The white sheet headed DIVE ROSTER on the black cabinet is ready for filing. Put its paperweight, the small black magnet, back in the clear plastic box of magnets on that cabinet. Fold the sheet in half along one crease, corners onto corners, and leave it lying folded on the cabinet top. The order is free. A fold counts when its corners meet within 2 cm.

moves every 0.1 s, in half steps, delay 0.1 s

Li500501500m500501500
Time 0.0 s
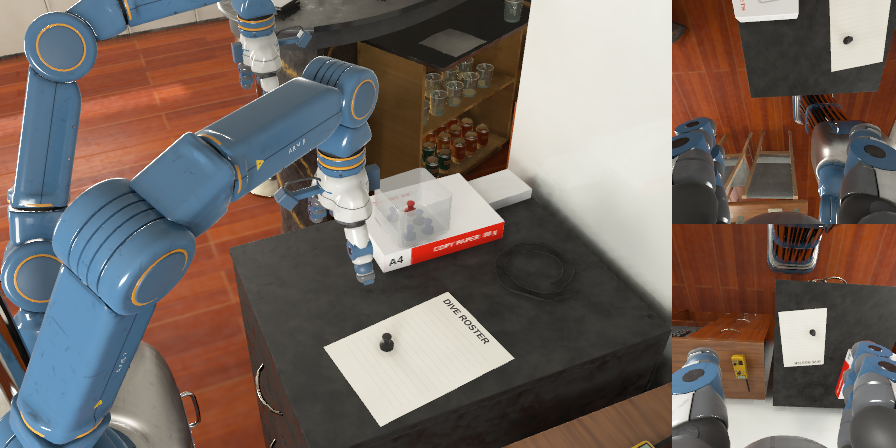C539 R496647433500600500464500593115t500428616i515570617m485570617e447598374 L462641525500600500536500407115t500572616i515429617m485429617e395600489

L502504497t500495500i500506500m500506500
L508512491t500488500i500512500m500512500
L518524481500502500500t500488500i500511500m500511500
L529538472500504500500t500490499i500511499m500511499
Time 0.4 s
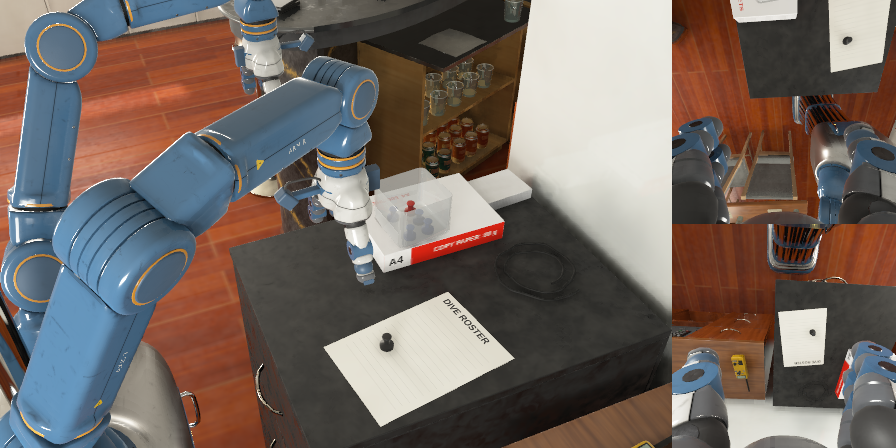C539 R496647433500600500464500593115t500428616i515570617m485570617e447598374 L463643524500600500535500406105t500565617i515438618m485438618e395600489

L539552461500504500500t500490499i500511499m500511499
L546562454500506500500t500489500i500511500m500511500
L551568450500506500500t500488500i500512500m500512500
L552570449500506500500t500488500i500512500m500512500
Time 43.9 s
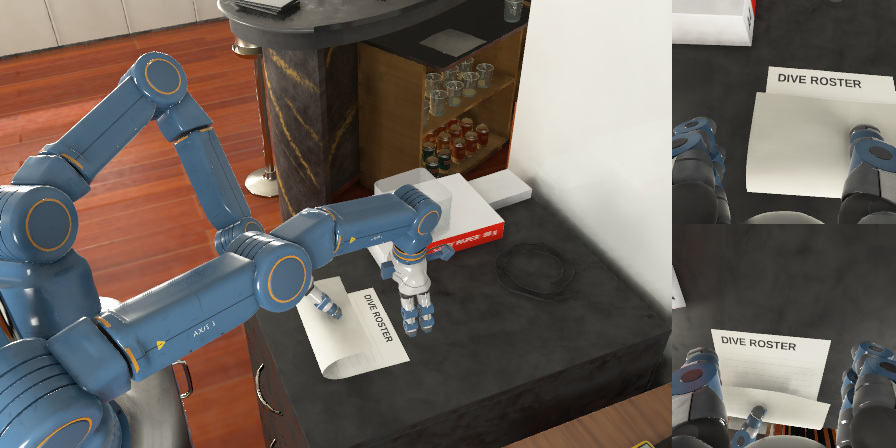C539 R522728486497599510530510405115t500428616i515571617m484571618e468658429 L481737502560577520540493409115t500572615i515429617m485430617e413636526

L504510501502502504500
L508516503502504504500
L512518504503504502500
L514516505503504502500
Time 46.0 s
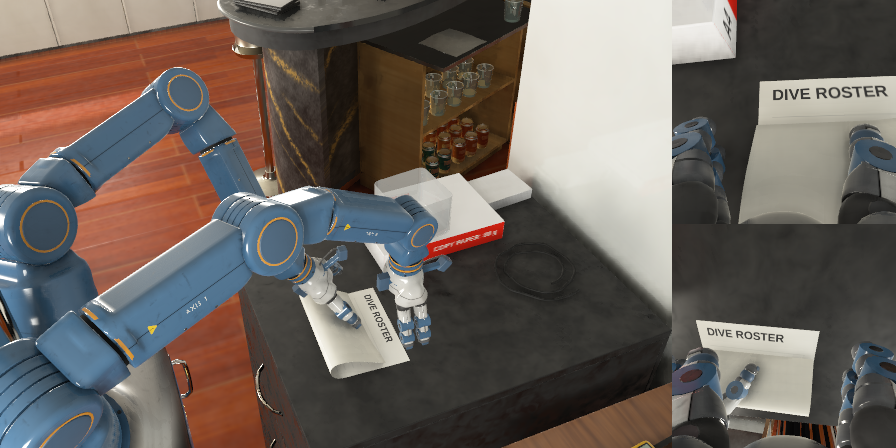C539 R519729478497599510530511405115t500428616i515571617m484571618e467642430 L492746505558578521532501405115t500572615i515429617m485430617e422641522

R464510429
R452512443
R440514456499500502500
R433518464
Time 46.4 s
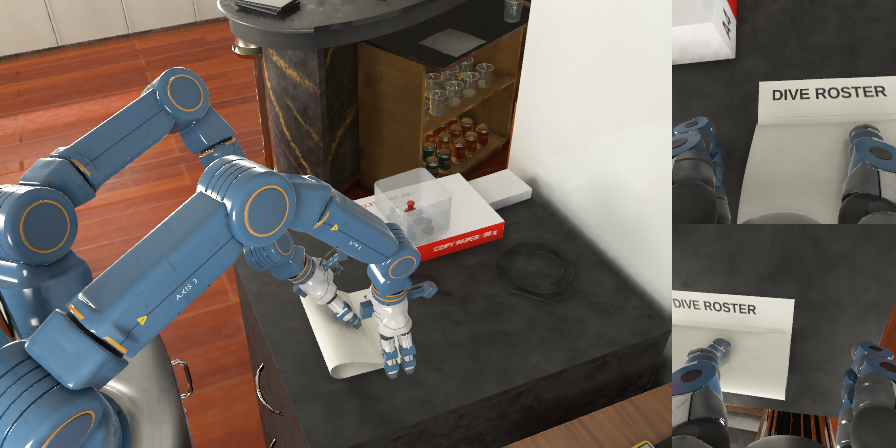C539 R510731464497599512530512405115t500428616i515571617m484571618e465625426 L492745505558578521532501405115t500572615i515429617m485430617e422641522

R431520470
R439520475
R452522482
R469524488
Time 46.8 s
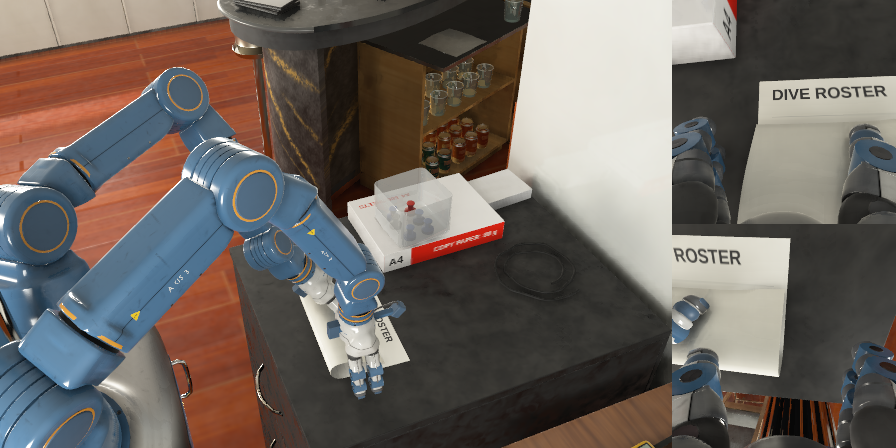C539 R497735458497599511530512405115t500428616i515571617m484571618e462618425 L492745505558578521532501405115t500572615i515429617m485430617e422641522

R486524495
R497524498
R500520500
R504510501 L502498501
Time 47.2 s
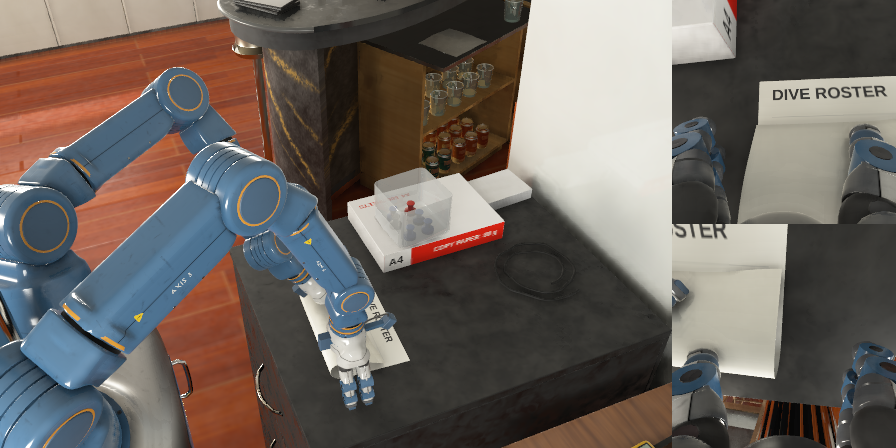C539 R494741457497599511530512405115t500428616i515571617m484571618e463621426 L492745505558578521532501405115t500572615i515429617m485430617e422641522

R511502502 L506496502
R515500503 L512494504
R518502505 L515492503
R522502508 L512488504
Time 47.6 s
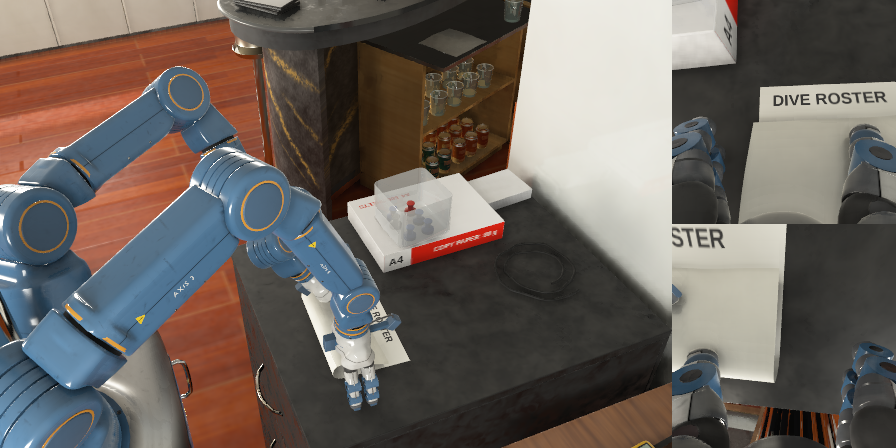C539 R497742457497599511530512405115t500428616i515571617m484571618e464623426 L494745506558578521532501405115t500572615i515429617m485430617e423641522

R524502507 L509486504
R523502506 L508486503
R523504506 L504486501
R523502506
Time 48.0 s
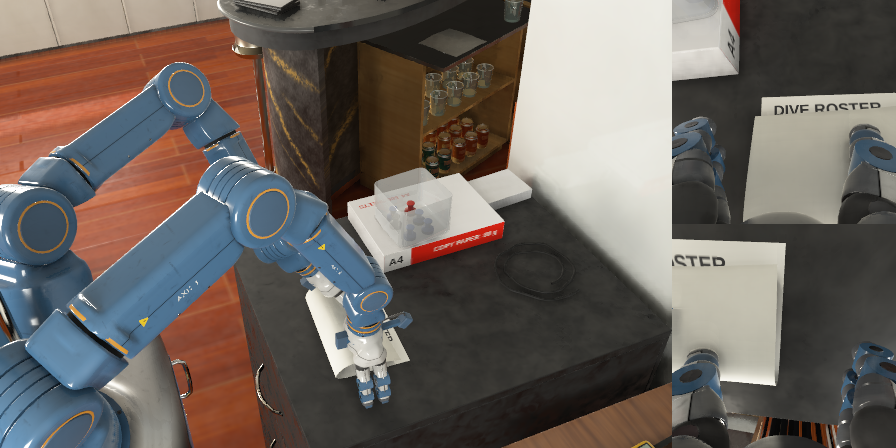C539 R502743459496599511530512405115t500428616i515571617m484571618e465626427 L496742506558578521532501405115t500572615i515429617m485430617e424638521

R518502505
R509502504
hold
hold
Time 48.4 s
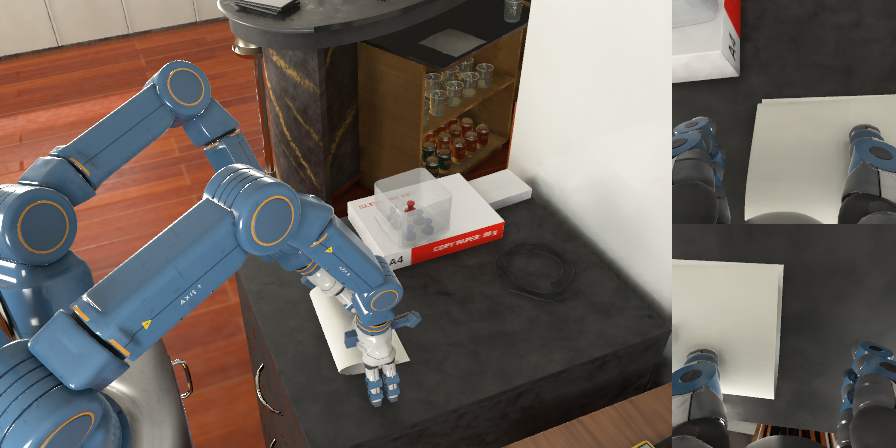C539 R505743460496599511530512405115t500428616i515571617m484571618e466629427 L496741506558579521532501405115t500572615i515429617m485430617e424637520

hold
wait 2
L500502500
L500506500
L498510499
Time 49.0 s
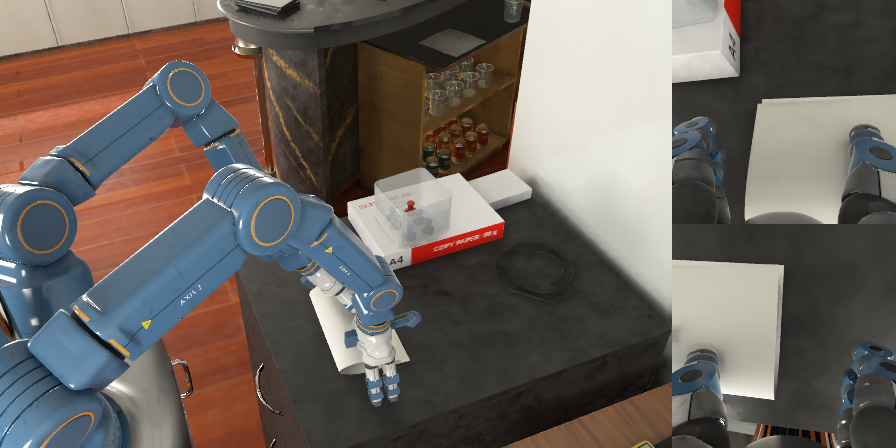C539 R505743460497599511530512405115t500428616i515571617m484571618e466629427 L496741506558578521532501405115t500572615i515429617m485430617e424637520

R500496500 L498512499
R504488501
R514480505
R529478518498500499500
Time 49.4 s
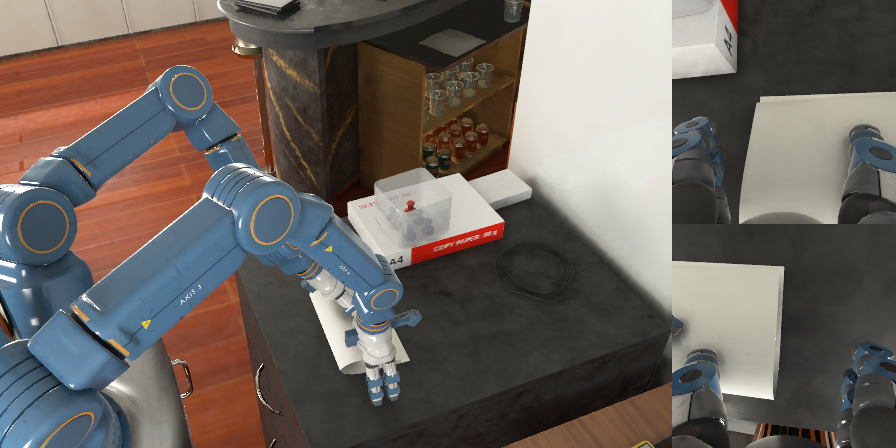C539 R506742460497599511530512405115t500428616i515571617m484571618e466628427 L496744506558578521532501405115t500572615i515429617m485430617e424640520

R546480529494500498500 L498500499
R554486542492500497500
R548494550491498496500
R524502557492494494500
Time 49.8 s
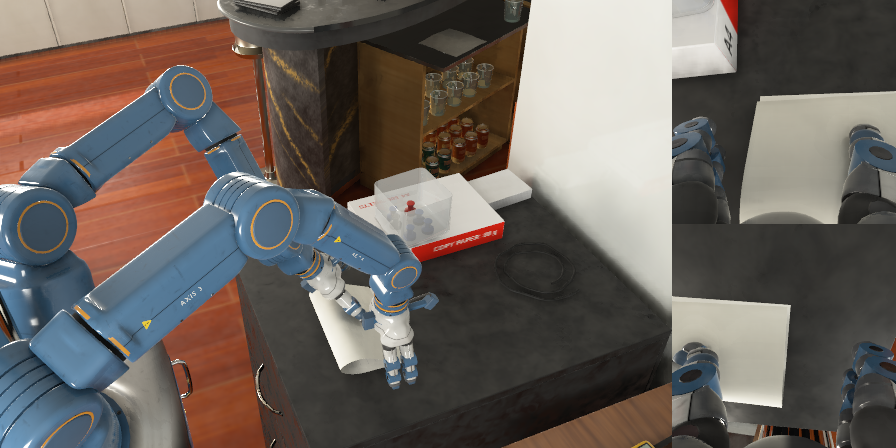C539 R515738467498600508530508405115t500428616i515571617m484571618e466635429 L496744506558578521532501405115t500572615i515429617m485430617e424640521

R498510567494492491500
R486512570495490489500
R481516567497490491500
R483522549498492492500
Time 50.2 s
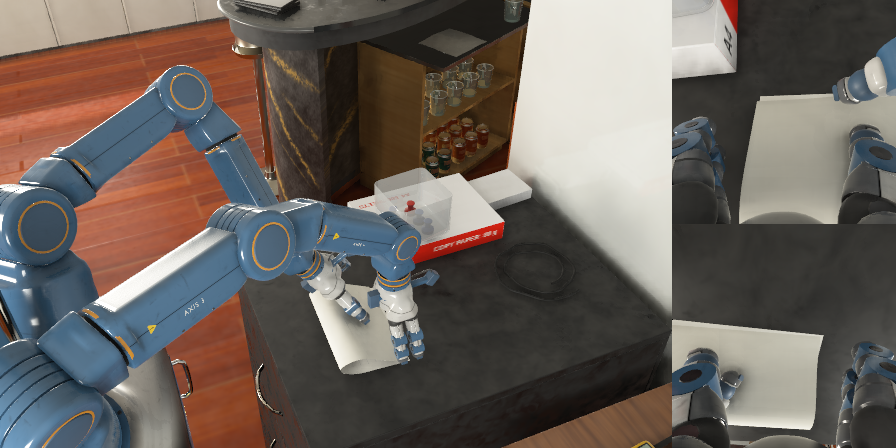C539 R516740481503600502536501407115t500428616i515571617m484571618e463650435 L496744506558578521532501405115t500572615i515429617m485430617e424640521

R486528527 L500500500
R490528510501498498500
R492526502 L500496500
R496514499 L500484500
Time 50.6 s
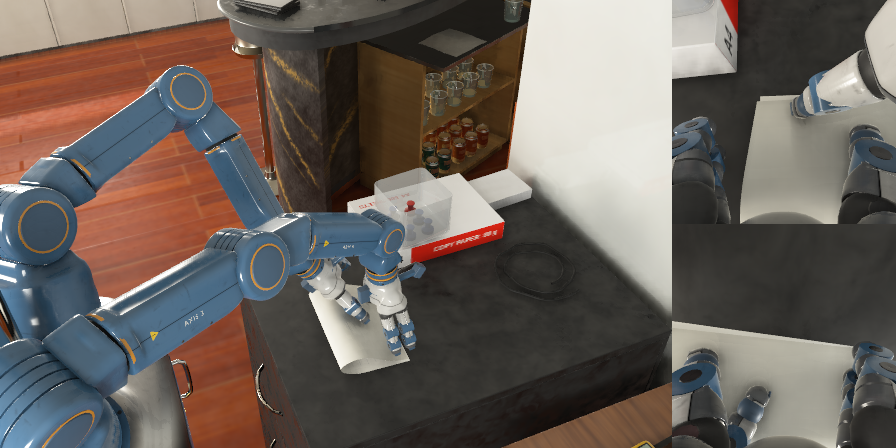C539 R513745488507600501539498408115t500428616i515571617m484571618e460661436 L496744506558578521532501405115t500572615i515429617m485430617e424640521

L497470498
L493464485501504498500
L489464473504506498500
L482472456507506497500
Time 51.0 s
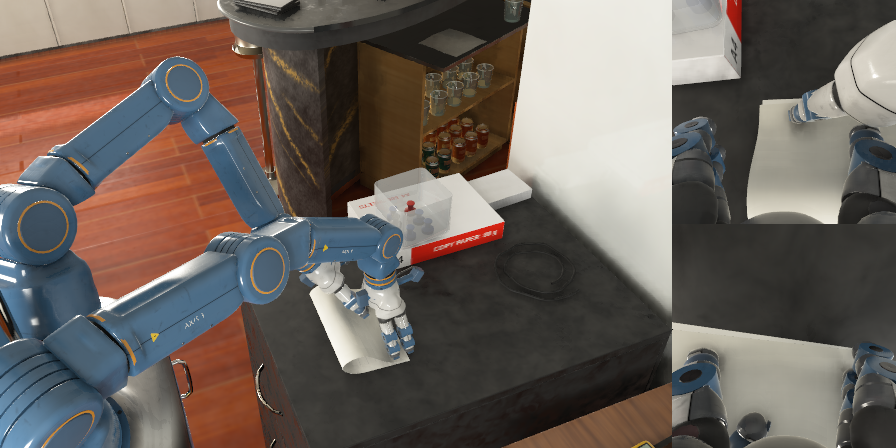C539 R513747488507600501539499408115t500428616i515571617m484571618e460662436 L495738505559578520531502405115t500572615i515429617m485430617e423635520

L476482440508508496500
L472490435508510496500
L473494437508510496500
L476502447
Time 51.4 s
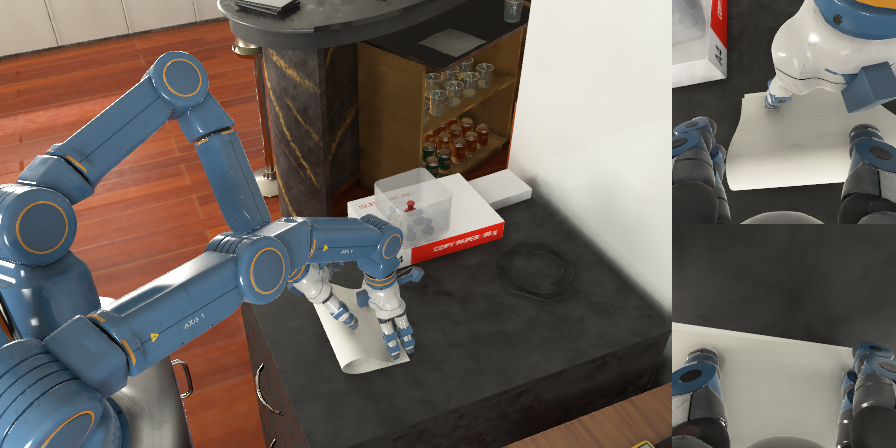C539 R513747488507600501539499408115t500428616i515571617m484571618e460662436 L490734493562575521525506403115t500572615i515429617m485430617e425633519

L480508459
R500500500 L489506478
L496502492
hold
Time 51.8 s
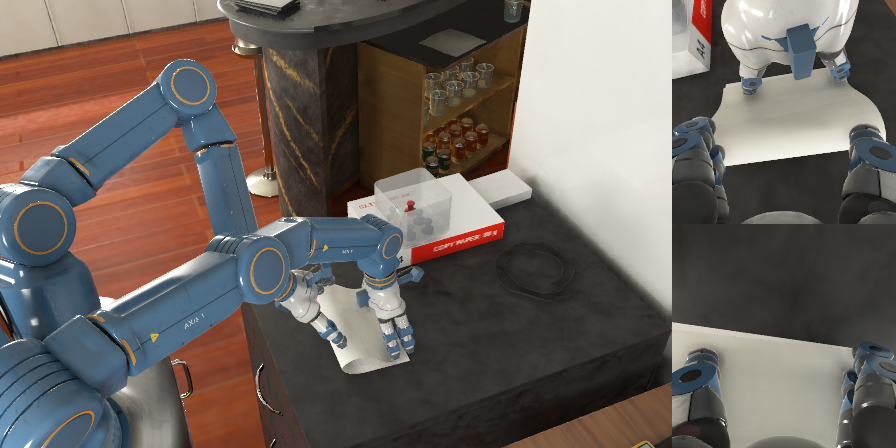C539 R513747488507600502539499408115t500428616i515571617m484571618e460662436 L486735484564574521523508403115t500572615i515429617m485430617e428636517

hold
L496512499
L494524498
L492532497e500538507
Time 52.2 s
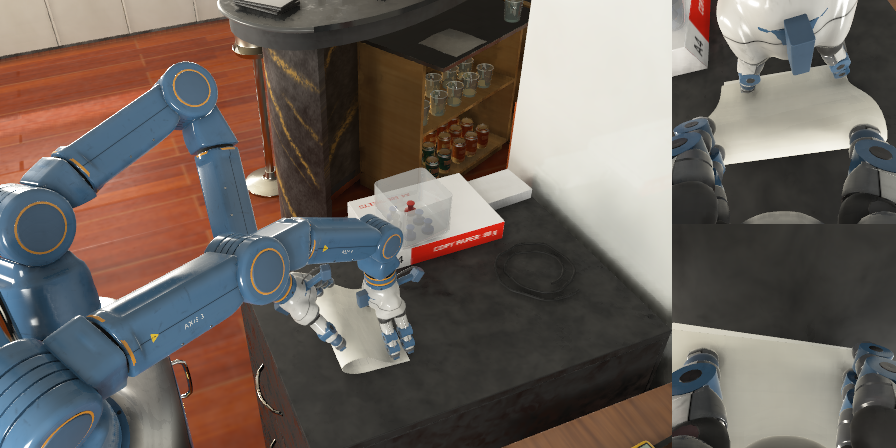C539 R513747488507600502539499408115t500428616i515571617m484571618e460662436 L486737484564574521522508403115t500572615i515429617m485430617e428637517

L489536498
L489536498
L492532497
L495526497
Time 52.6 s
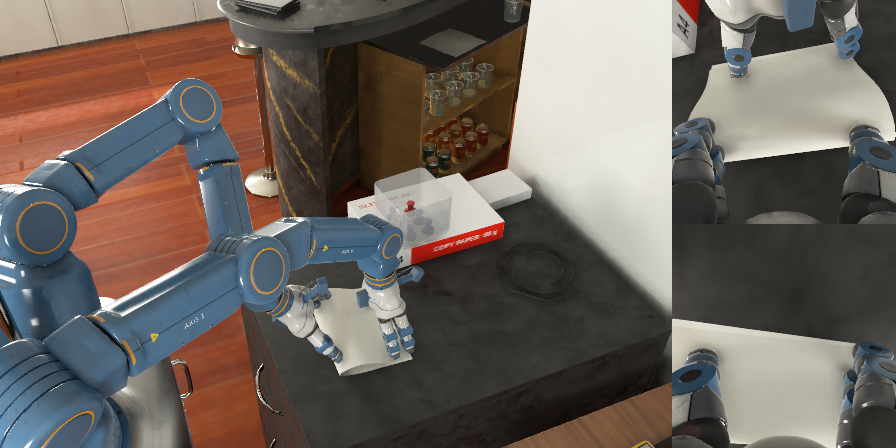C539 R513747488507600502539499408115t500428616i515571617m484571618e460662436 L484745484564574521522508403115t500572615i515429617m485430617e428645519

L497522498
L497512501
hold
L496496499
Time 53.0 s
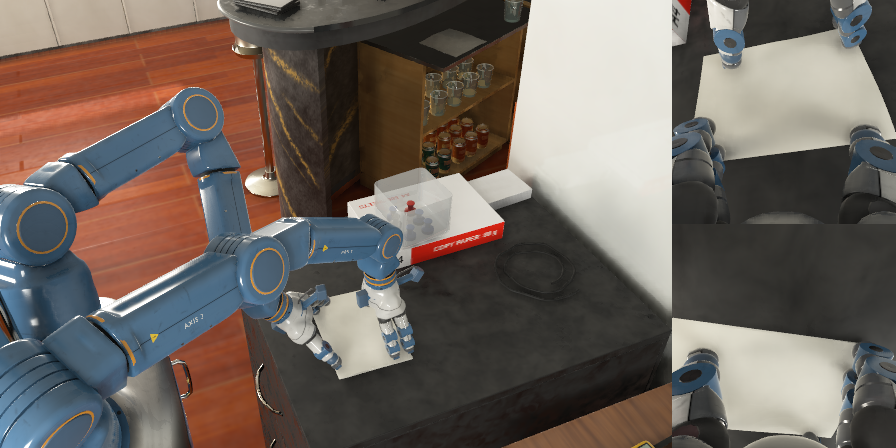C539 R513747488507600502539499408115t500428616i515571617m484571618e460662436 L483748483564574520523507403115t500572615i515429617m485430617e428649519

L494488498
L492480497
L491472496
L488462496
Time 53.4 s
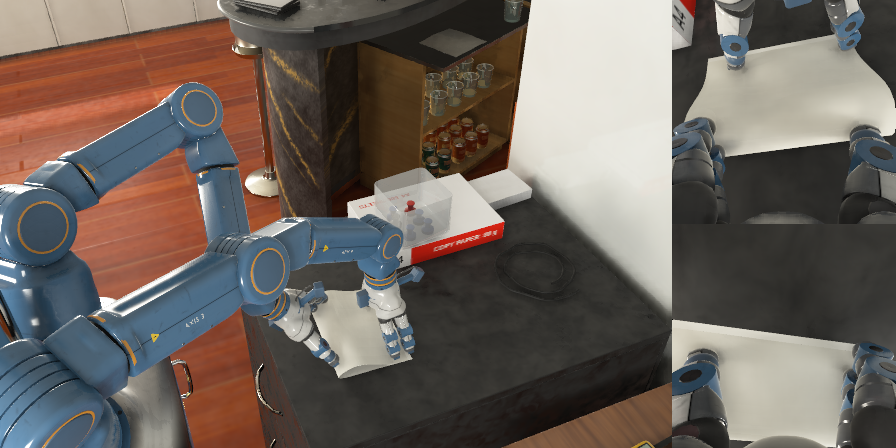C539 R513747488507600501539499408115t500428616i515571617m484571618e460662436 L482745483564574520522507403115t500572615i515429617m485430617e428647519

L489456498
L489454498
L492456497
R500492500 L495472497
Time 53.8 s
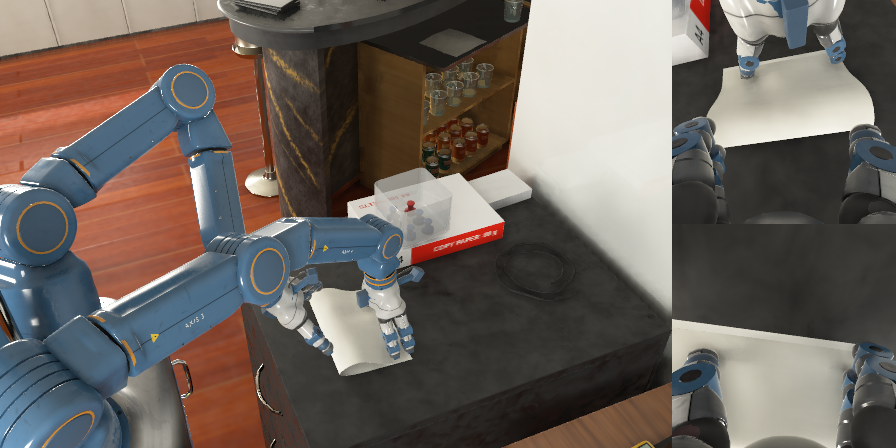C539 R513747488507600501539499408115t500428616i515571617m484571618e460662436 L480735482564574521522508403115t500572615i515429617m485430617e426638519

R502484501499500502500
R502476501 L500500500
R504470501499500502500
R506454502
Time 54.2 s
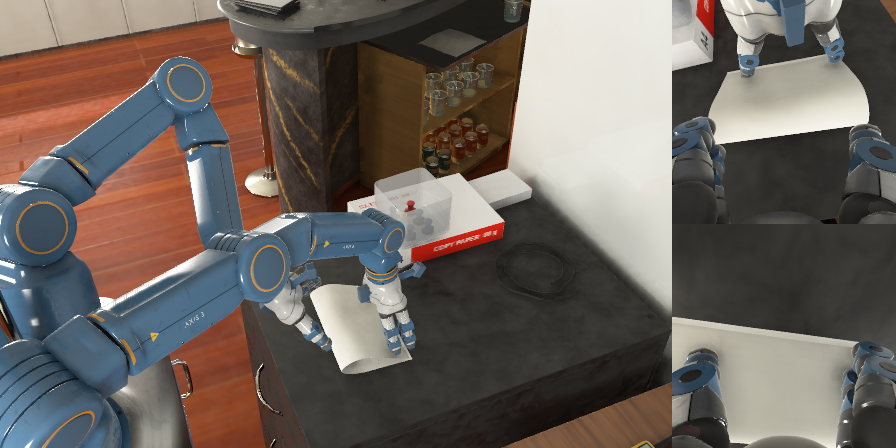C539 R513743488506600501539498408115t500428616i515571617m484571618e460661436 L480733482564574521522508403115t500572615i515429617m485430617e426635519

R509444501
R508444503
R506452502
R504470501
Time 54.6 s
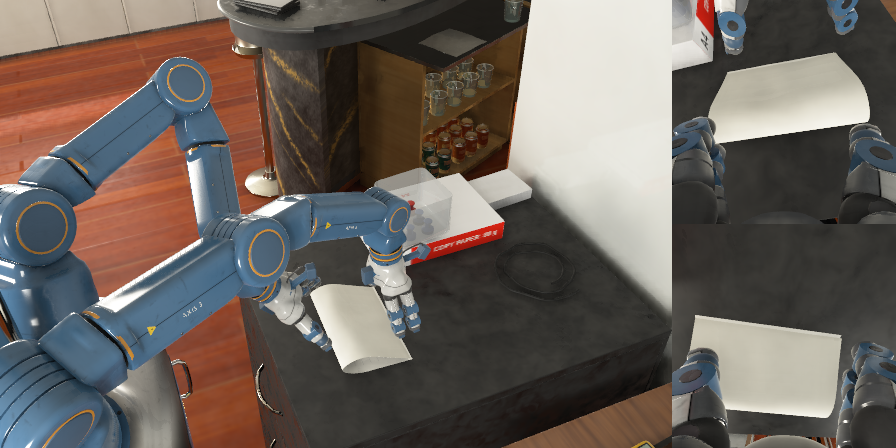C539 R515732489506600501539499408115t500428616i515571617m484571618e461654436 L479733482564574521522508403115t500572615i515429617m485430617e426635519

hold
R498498499
hold
hold
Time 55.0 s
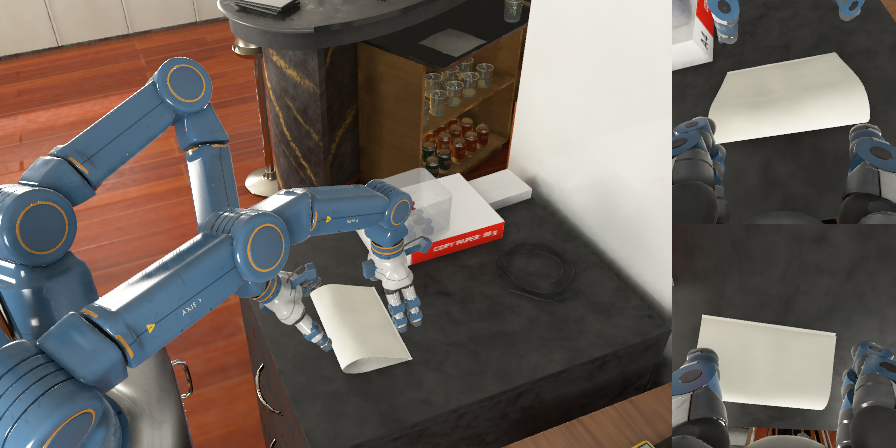C539 R516730489506600501539498408115t500428616i515571617m484571618e461651436 L479733482564574521522508403115t500572615i515429617m485430617e426635519

R498514499
R498532499
R497546498501498498500
R494554498 L502500501
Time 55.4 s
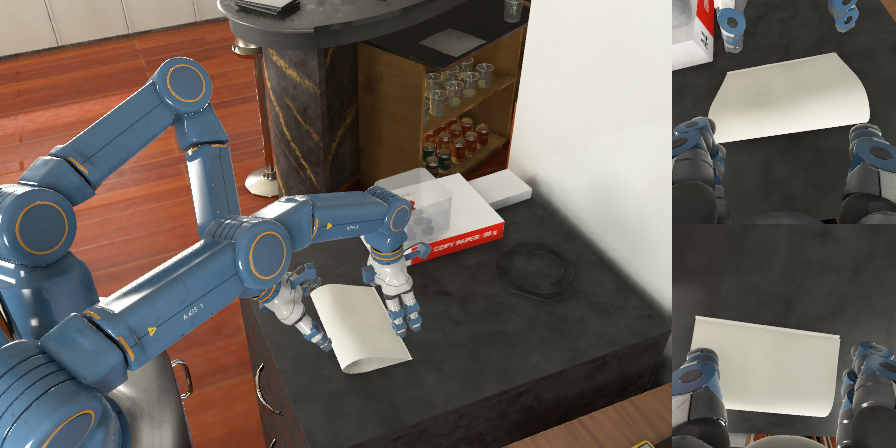C539 R516734489506600501540498408115t500428616i515571617m484571618e461654436 L479733482564574521522508403115t500572615i515429617m485430617e426635519

R493550500501500496500 L506504502
R494540498 L515508503
R496530499501500498500 L521512505
R498524499501500498500 L524514507
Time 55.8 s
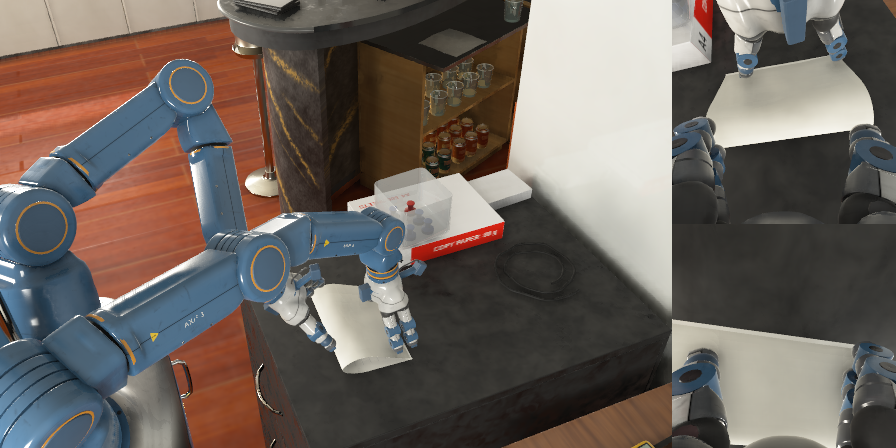C539 R514745488508600501540498408115t500428616i515571617m484571618e460661436 L482735483564574521522508403115t500572615i515429617m485430617e426636518

R498514499501500498500 L521520505
L512526504
L504530501
L498532499
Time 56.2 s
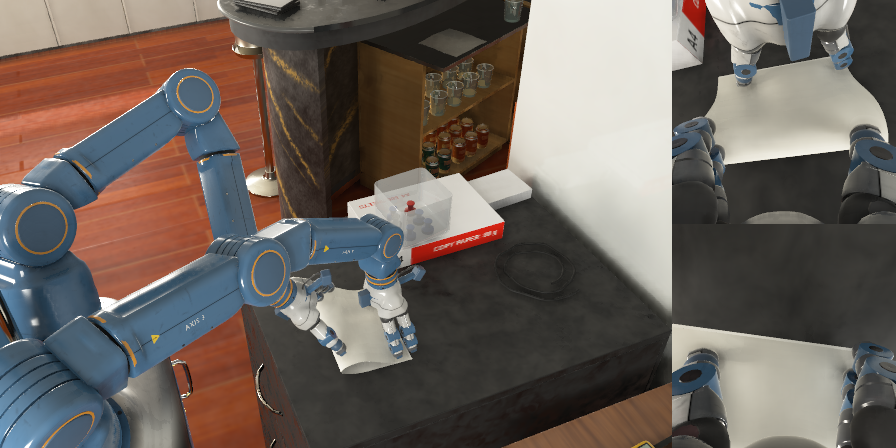C539 R514747488509600502540498408115t500428616i515571617m484571618e460663436 L486740484564574521523508403115t500572615i515429617m485430617e428640518

L496530499
L496528499
L496524499
L497520498
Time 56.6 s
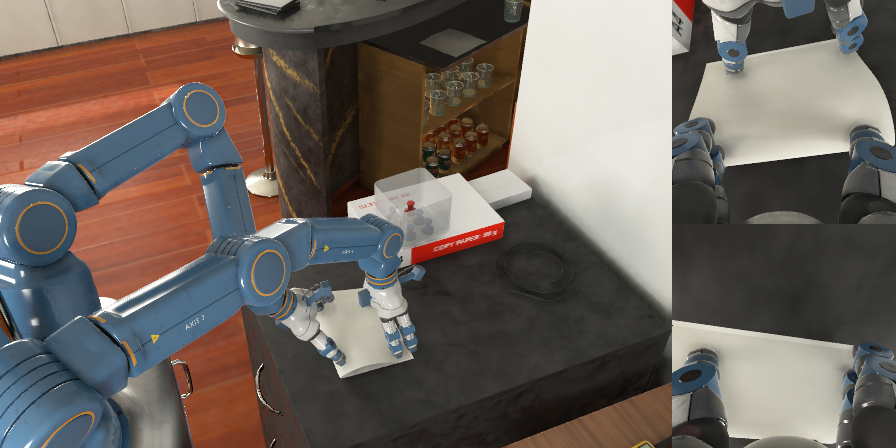C539 R514747488509600502540498408115t500428616i515571617m484571618e460663436 L485747484564574521522508403115t500572615i515429617m485430617e429646518

hold
L498506499
hold
hold
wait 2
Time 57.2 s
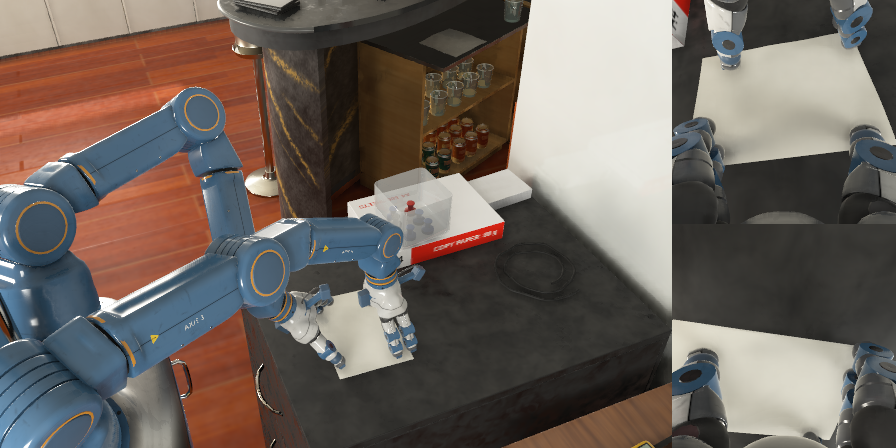C539 R514747488509600502540498408115t500428616i515571617m484571618e460663436 L485748484564574520523507403115t500572615i515429617m486430617e429649518

L498500499
L496496499m498500500
R500500500 L496490499
L496482499m499500500
L493478495m501500500
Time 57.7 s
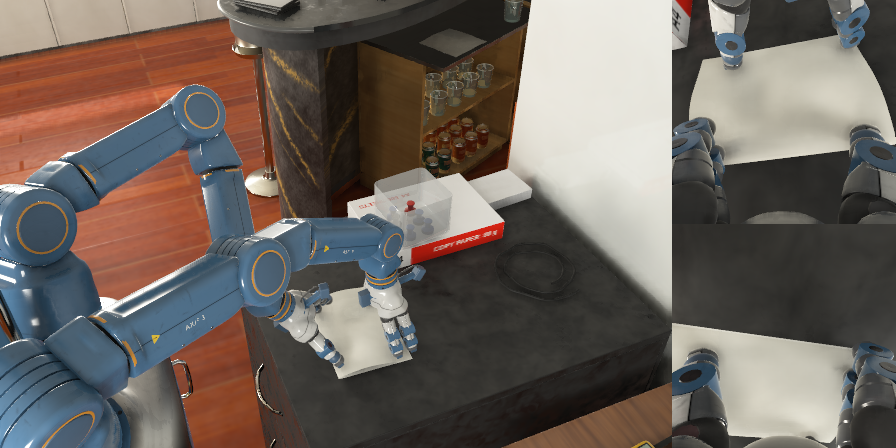C539 R514747488509600502540498408115t500428616i515571617m484571618e460663436 L484747484564574520523507403115t500572615i515429617m484430617e429647518

L491476496m501500500e493486503
L488470496e488480506
L488462496
L488454496
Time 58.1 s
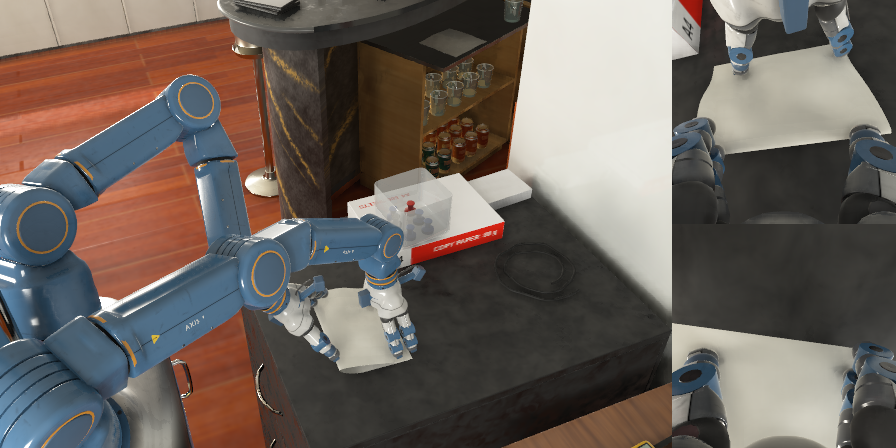C539 R514747488509600502540498408115t500428616i515571617m484571618e460663436 L482741483564574521523508403115t500572615i515429617m485430617e428643519

L491456496
R500492500 L494474498
R502484501 L498492499
R503476502 L500498500
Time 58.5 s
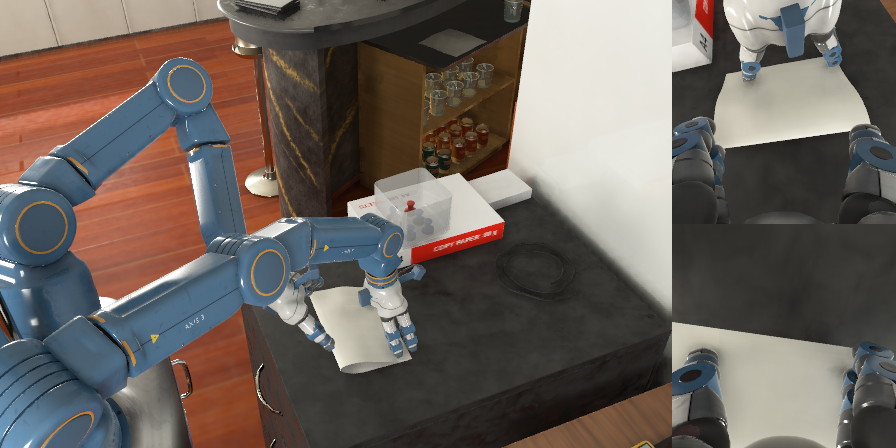C539 R514746488509600502540498408115t500428616i515571617m484571618e460662436 L481733482564574521522508403115t500572615i515429617m485430617e426635519

R504468501
R506456502
R506446502499500502500
R508444503
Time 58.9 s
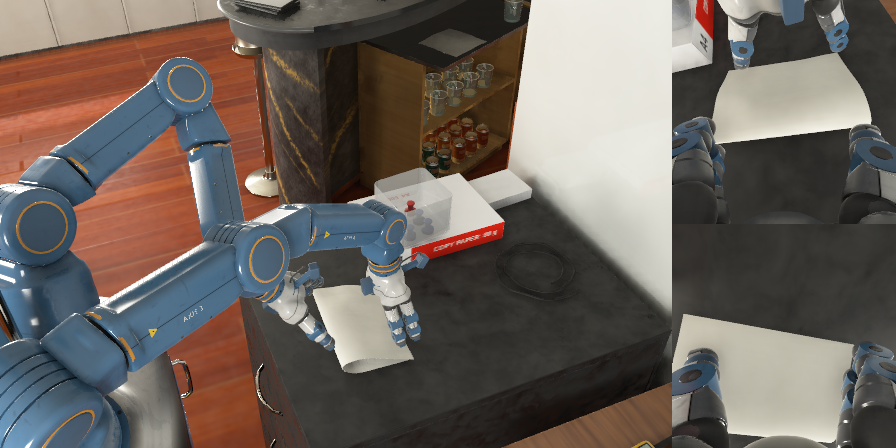C539 R516738489509600502540498408115t500428616i515571617m484571618e460657436 L481733482564574521522508403115t500572615i515429617m485430617e426635519

R509450501499500502500
R504470501
hold
hold
